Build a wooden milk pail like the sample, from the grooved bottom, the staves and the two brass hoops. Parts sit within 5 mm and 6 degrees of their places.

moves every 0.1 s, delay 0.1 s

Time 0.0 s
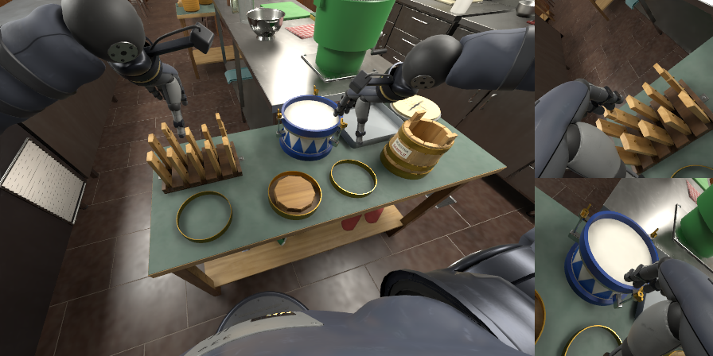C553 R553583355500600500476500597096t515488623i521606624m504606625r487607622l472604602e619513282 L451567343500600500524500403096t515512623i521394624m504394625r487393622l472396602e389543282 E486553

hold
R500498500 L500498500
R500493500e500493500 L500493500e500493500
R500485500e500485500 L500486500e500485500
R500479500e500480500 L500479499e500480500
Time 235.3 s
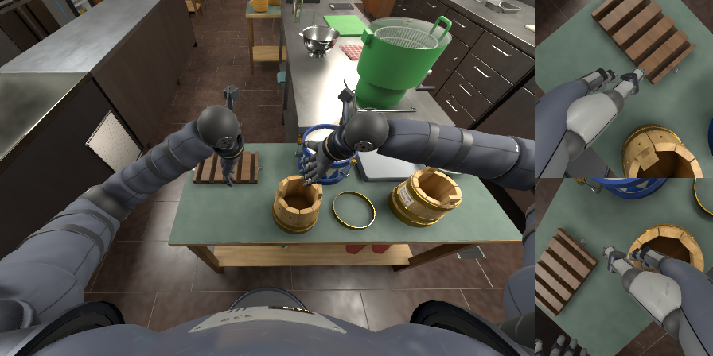C555 R515604337412545517548583529032t569588586i532630609m505640615r479631610l454610596e617561290 L491609338566573518575440473032t569412587i532370609m505361615r479368610l454389596e413595297 E500555

hold
hold
B500500498
B497500490
B493500477
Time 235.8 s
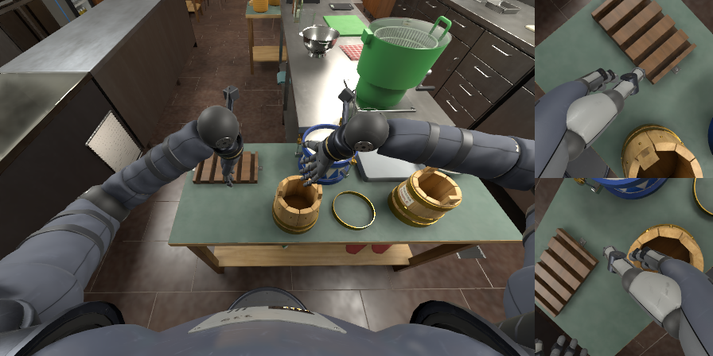C555 R515604337412545517548583529032t569588586i532630609m505640615r479631610l454610596e618561289 L491609338566573518575440473032t569412587i532370609m505361615r479368610l454389596e413595297 E500555

R501499498 B489500462
L503499498 B485501449
R503499497 L503499498 B482501438
B480501431
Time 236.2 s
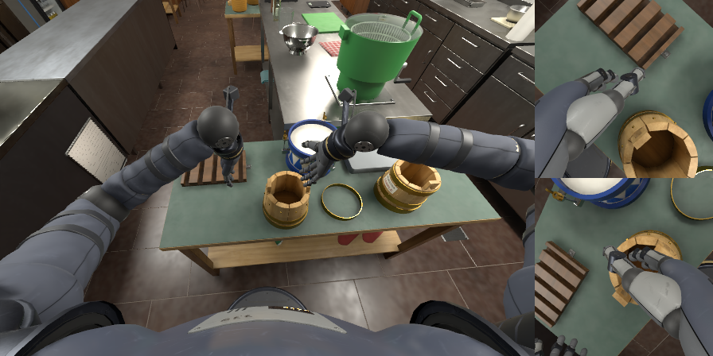C555 R515604337412545517548583529032t569588586i532630609m505640615r479631610l454610596e619561285 L491610338566573518575439473032t569412587i532370609m505361615r479368610l454389596e415595298 E500555

R501499499500501500500 B479501428
B478502426
B479501428
R499500499 B481501434
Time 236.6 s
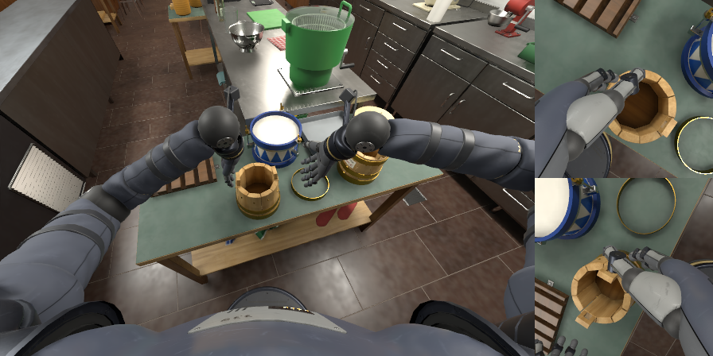C555 R515604337412545518548583528032t569588586i532630609m505640615r479631610l454610596e619561286 L491609338566573518575440473032t569412587i532370609m505361615r479368610l454389596e415595298 E500555

B483501442
B485501451
B489501464
R498500501 B494500479
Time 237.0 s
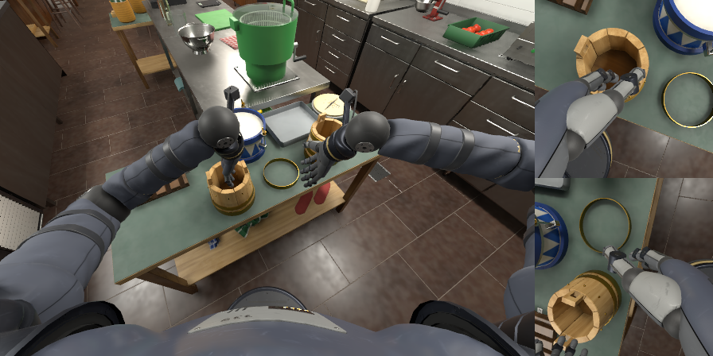C555 R515604337412545518548583528032t569588586i532630609m505640615r479631610l454610596e618561288 L491609338566573518575440473032t569412587i532370609m505361615r479368610l454389596e413595298 E500555

L498500501
R497501502500499500500 L497501502
hold
hold
